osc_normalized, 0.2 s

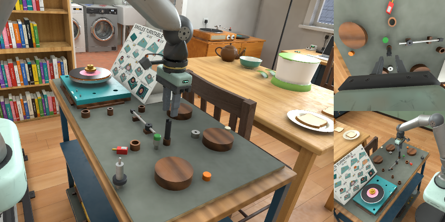R 530 -76 933, 0 0 -100, 0 100 0, 33. Base. Camera 155 -609 1249, 51 74 -44, 85 -53 8

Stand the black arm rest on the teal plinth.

[0.000, -0.001, -0.022, 0.000, 0.000, 0.000, 0.40, 0.000, 0.000, 0.000]
